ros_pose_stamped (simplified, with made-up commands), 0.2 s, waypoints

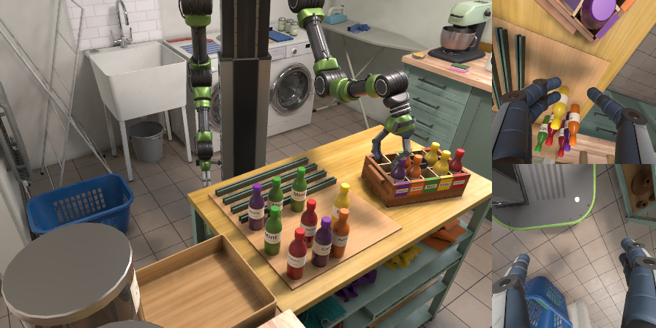R 99 -224 573, 9 0 -100, 100 -1 9, 126, tips 0 -75 146, 12 74 147, -12 74 147. L 730 336 1078, 8 -18 -98, 79 61 -5, 37, tips 0 28 145, 12 -26 147, -12 -26 147. Base. Camera 1658 -284 1731, -82 14 -56, 16 99 1
right_pose: {position: {x: 0.0992, y: -0.2244, z: 0.5729}, orientation: {x: 0.710, y: 0.703, z: 0.031, w: 0.034}}
right_gripper: {position: 0.1261}
right_thumb: {thumb_x: 0.0000, thumb_y: -0.0749, thumb_z: 0.1456}
right_index: {index_x: 0.0115, index_y: 0.0737, index_z: 0.1467}
right_middle: {middle_x: -0.0115, middle_y: 0.0737, middle_z: 0.1467}
left_pose: {position: {x: 0.7298, y: 0.3357, z: 1.0776}, orientation: {x: 0.435, y: 0.895, z: -0.065, w: 0.076}}
left_gripper: {position: 0.0368}
left_thumb: {thumb_x: 0.0000, thumb_y: 0.0276, thumb_z: 0.1454}
left_index: {index_x: 0.0115, index_y: -0.0263, index_z: 0.1466}
left_middle: {middle_x: -0.0115, middle_y: -0.0262, middle_z: 0.1467}
base: {forward: 0.0000, left: 0.0000, turn_left: 0.000}

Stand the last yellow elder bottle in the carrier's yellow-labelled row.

right_pose: {position: {x: 0.0992, y: -0.2237, z: 0.5732}, orientation: {x: 0.709, y: 0.703, z: 0.034, w: 0.038}}
right_index: {index_x: 0.0115, index_y: 0.0736, index_z: 0.1468}
right_middle: {middle_x: -0.0115, middle_y: 0.0736, middle_z: 0.1468}
left_pose: {position: {x: 0.7747, y: 0.2374, z: 1.0776}, orientation: {x: 0.528, y: 0.848, z: -0.038, w: 0.021}}
left_gripper: {position: 0.0370}
left_thumb: {thumb_x: 0.0000, thumb_y: 0.0270, thumb_z: 0.1454}
left_index: {index_x: 0.0115, index_y: -0.0264, index_z: 0.1465}
left_middle: {middle_x: -0.0115, middle_y: -0.0263, middle_z: 0.1467}
base: {forward: -0.0003, left: 0.0006, turn_left: 0.000}
